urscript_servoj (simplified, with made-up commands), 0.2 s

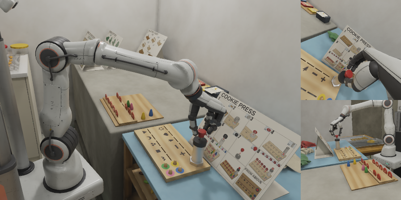R joints 45 -2 102 9 56 -56, 507 -329 1009, 2 -3 -100, 97 -26 2, 36, tips 21 37 176, 34 94 178, 9 94 178, -15 60 81, -32 59 73. Torso joints 356. Base. Camera -196 -792 1520, 60 67 -44, 76 -65 6
servoj([0.7858, -0.0400, 1.7885, 0.1549, 0.9696, -0.9826])
rq_move(188)
set_thumb([0.021, 0.037, 0.176])
set_index([0.034, 0.094, 0.178])
set_middle([0.009, 0.094, 0.178])
set_ring([-0.015, 0.060, 0.081])
set_little([-0.032, 0.059, 0.073])
set_torso([0.356])
set_base([0.000, 0.000, 0.0000])

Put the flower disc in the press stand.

servoj([0.7852, -0.0413, 1.7718, 0.1426, 0.9891, -0.9783])
rq_move(157)
set_thumb([0.021, 0.029, 0.176])
set_index([0.034, 0.103, 0.178])
set_middle([0.009, 0.103, 0.178])
set_ring([-0.014, 0.058, 0.086])
set_little([-0.031, 0.057, 0.080])
set_base([0.000, 0.000, -0.0001])
